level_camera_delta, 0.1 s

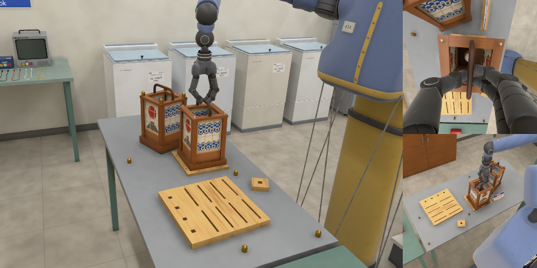R 29 510 1466, 2 100 -1, 92 -2 39, 7, tips 0 -14 176, 15 15 177, -15 15 178. Base. Camera 1620, 2 42 91, 100 -4 0

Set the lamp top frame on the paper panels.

R500501500500500500493t500501499i500499499m500499499 B500500500
